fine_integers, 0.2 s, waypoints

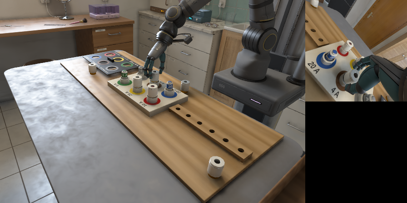R 460 -160 84, -1 0 -100, 100 10 -1, 46, tips 12 10 104, 20 68 105, 6 68 106. Base. Camera 938 408 408, -55 -66 -52, -78 62 4
46002,-15957,8418,-21033,-23224,144,4567,1216,1002,10421,2020,6824,10546,573,6834,10557,0,0,0

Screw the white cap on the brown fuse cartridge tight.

46142,-15999,8519,-13088,-28592,11,4578,1221,993,10421,1990,6855,10541,577,6853,10560,10,-14,-1
